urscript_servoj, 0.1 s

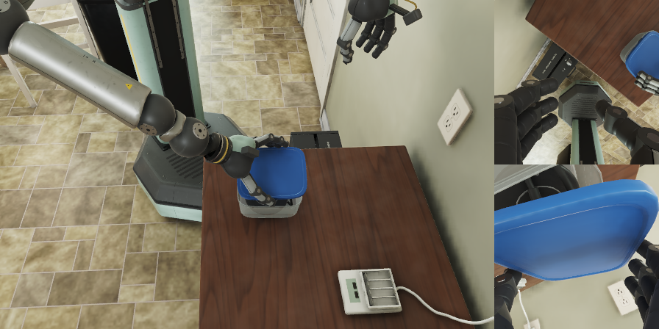R joints 82 42 -115 86 -14 13 9, 643 -97 107, 31 67 -67, -68 65 33, 120, tips 0 -72 145, 23 70 146, 0 66 147, -23 63 147. L joints 119 14 -122 74 -75 34 -124, 625 128 326, 0 0 -100, 0 -100 0, 40, tips 0 30 145, 23 -28 147, 0 -28 147, -23 -28 147. Torso joints 761. Camera 1020 -442 813, -48 35 -80, 59 81 0
servoj([1.4363, 0.7360, -2.0134, 1.5046, -0.2415, 0.2206, 0.1645]) # right
rq_move(12) # right
set_thumb([0.000, -0.072, 0.145]) # right
set_index([0.023, 0.070, 0.146]) # right
set_middle([0.000, 0.066, 0.147]) # right
set_ring([-0.023, 0.063, 0.147]) # right
servoj([2.0802, 0.2423, -2.1293, 1.2891, -1.3051, 0.5867, -2.1560]) # left
rq_move(173) # left
set_thumb([0.000, 0.030, 0.145]) # left
set_index([0.023, -0.028, 0.147]) # left
set_middle([0.000, -0.028, 0.147]) # left
set_ring([-0.023, -0.028, 0.147]) # left
set_torso([0.761])

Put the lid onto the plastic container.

servoj([1.4341, 0.7433, -2.0154, 1.5275, -0.2335, 0.1878, 0.1545]) # right
rq_move(42) # right
set_thumb([0.000, -0.067, 0.146]) # right
set_index([0.023, 0.062, 0.148]) # right
servoj([2.0791, 0.2404, -2.1307, 1.2855, -1.3048, 0.5878, -2.1577]) # left
rq_move(172) # left
set_thumb([0.000, 0.031, 0.145]) # left
set_index([0.023, -0.029, 0.147]) # left
set_middle([0.000, -0.029, 0.147]) # left
set_ring([-0.023, -0.029, 0.147]) # left
